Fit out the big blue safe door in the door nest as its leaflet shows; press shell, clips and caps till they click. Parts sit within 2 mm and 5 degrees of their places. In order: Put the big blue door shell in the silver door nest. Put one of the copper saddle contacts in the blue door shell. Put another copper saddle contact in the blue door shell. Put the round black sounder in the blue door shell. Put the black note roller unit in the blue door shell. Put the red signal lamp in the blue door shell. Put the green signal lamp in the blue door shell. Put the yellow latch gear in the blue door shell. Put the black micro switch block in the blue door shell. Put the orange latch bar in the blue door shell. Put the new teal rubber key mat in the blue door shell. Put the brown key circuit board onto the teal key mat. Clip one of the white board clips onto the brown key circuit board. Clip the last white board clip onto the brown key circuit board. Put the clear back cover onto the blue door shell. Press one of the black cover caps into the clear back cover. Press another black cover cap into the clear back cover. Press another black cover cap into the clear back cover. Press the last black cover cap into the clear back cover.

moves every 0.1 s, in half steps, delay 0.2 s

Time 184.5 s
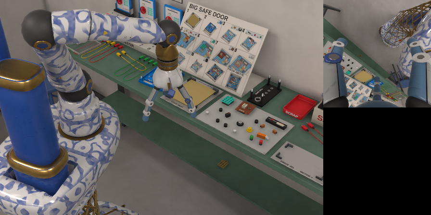C538 R502695505500600500409500542142t500418647i571541647m429541647e426617483

hold
B503498496
B511494486
B522488472
B533483460
B540478450
B544475444
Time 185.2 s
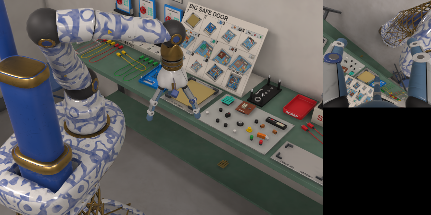C538 R507695505500600500412500547142t500418647i571541647m429541647e429617486

B546474442
B545475444
B539478451
B531483461
B522489473
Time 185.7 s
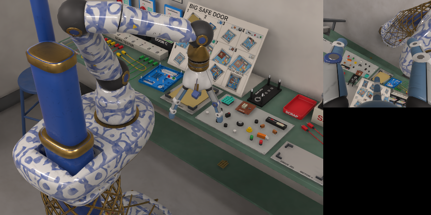C538 R525695503500600500423500563142t500418647i571541647m429541647e444617500

B511494486
hold
hold
hold
hold
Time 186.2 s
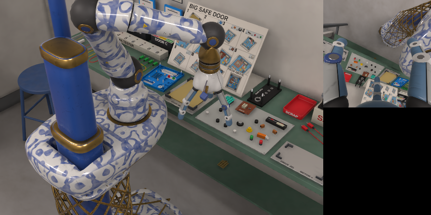C538 R531695501500600500427500568142t500418647i571541647m429541647e452617504

hold
hold
Rt500496498i504502498m496502498
Rt500487492i512507493m488507493
Rt500479486i519511487m481511487
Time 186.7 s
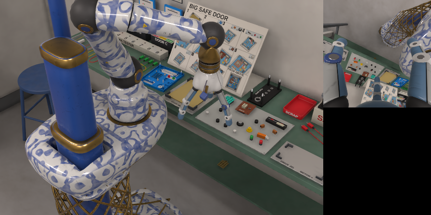C538 R531695501500600500427500568142t500418647i571541647m429541647e452617504

Rt500478483i521512484m479512484
Rt500484487i515509487m485509487
Rt500492493
hold
hold
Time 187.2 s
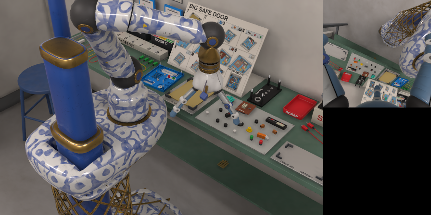C538 R531695501500600500427500568142t500392628i593554631m407554631e452617504

R509502509500506500500t500502502i498499502m502499502
R520506520500514500500t500508507i495497504m505497504
R536512538500524498500t500510508
R548518554500528498500t500503503i496497503m504497503
R562524576500530500500t500504503i496498502m504498502
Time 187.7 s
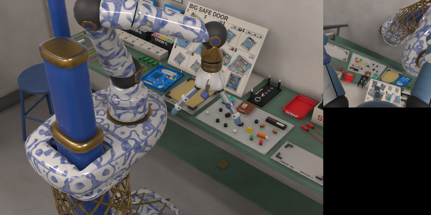C538 R534696504500600500432500573142t500395631i592553631m408553631e454615506

R567528596500530500500i496498502m504498502
R561532614500530498500i500500499m500500499
R546534628500532496500t500507504i494496505m506496505
R531534636500532496500t500501500i499499501m501499501
R516534641502530498500t500499499
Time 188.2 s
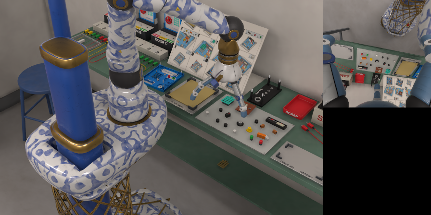C538 R548703527499600500454500589142t500401636i587550634m413550634e473608520

R500534643502530498500
R488534640502530498500
R476536640504530498500e541504531
R464538637504530500500e543506531
R452536633504532500500e542508535
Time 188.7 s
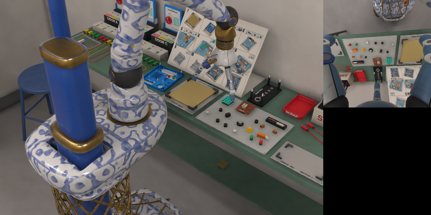C538 R550712563500600499481501598142t500401635i586549635m414549635e486607532

R441536630502532500500e540508539
R429536623502530500500e535508544
R418536617504530500500e530510552
R409536610504530500500e524510555
R403536604502530500500e523512563
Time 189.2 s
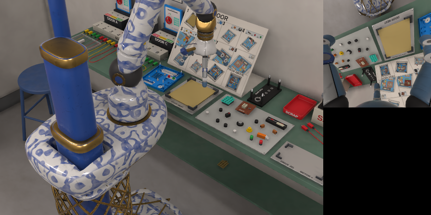C538 R535721596500600499509501600142t500401635i586549635m414549635e497609543

R401534603502530502500e535520566
R405534606502530502500e554534569
R416532613502530502500e570552577
R426532620502530500500e574568589
R436542617504530500500e569582597
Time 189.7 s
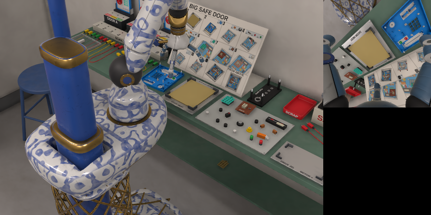C538 R512730623500600499536501593142t500401635i586549635m414549635e506614560

R446554602504530500500e559592595
R463566572502526500500e550590576
R479570542502518500500e542580553
R490558517e535562528
R495542506e529546513
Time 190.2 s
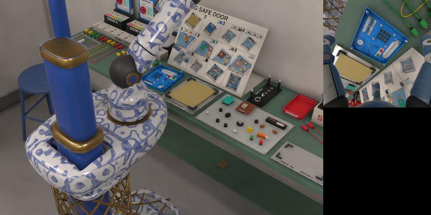C538 R499743648500600498558501581142t500401635i586549635m414549635e522635583

R500522500502502500500e518526502
hold
hold
hold
R500500500
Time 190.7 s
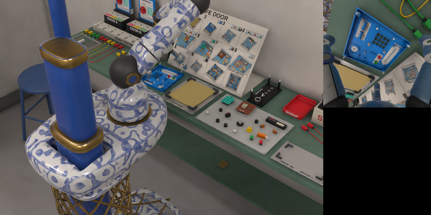C538 R498750649500600500561500579142t500401635i586549635m414549635e528645587

hold
hold
R502500500
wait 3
R493508493500498500500t500504504i495498504m505498504e510512499
R487518486e518522498
R491526489t500505504i495498504m504498504e516524502
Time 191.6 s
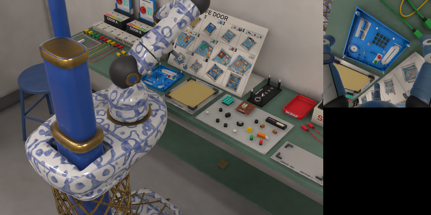C538 R498751649500600500561500579142t500401635i586549635m414549635e528645587

R496530496t500506503i494496504m506496504e509524509
R498534500t500513506i485491508m516491508e513532510
R500534500t500501500i500499500m500499500e517540508
R500526498t500497498e514532504
R500518500m492504496
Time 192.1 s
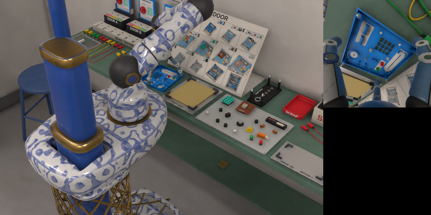C538 R496758648500600500560500580142t500413643i574543643m426543643e531652589

R500510500i504503498
Rt500499500
Ri500501500
hold
Rt500504503i497498503m503499502
Rt500510506i492495506m508496505
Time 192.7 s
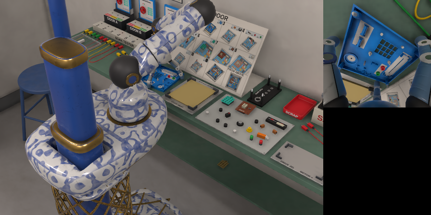C538 R497762648500600500560500580142t500407640i581547640m419546640e533656589

Rt500513506i489493506m511494506
Rt500511504i487492505m510494505
Rt500500499i494497503m503498502
Rt500505501i486492506m513493505
Rt500512504i477488508m522488508
Rt500516505i474486508m525487508
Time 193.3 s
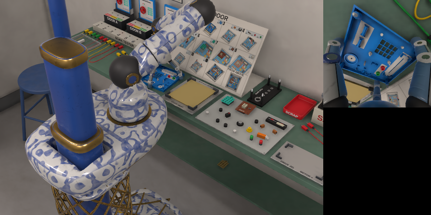C538 R497761648500600500560500580142t500414644i576543643m423544643e533656589

Ri474487508
R500492500
R500478500i474488508m525488508
R500456500
R504436498
R520420484
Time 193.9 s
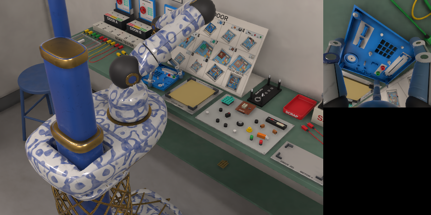C538 R497758648500600500560500580142t500416645i575542644m424543643e533655589

R540418468500502500500
R567440447500504500500
R586468431498506500500
R598488423498508502500
R602496419498508500500
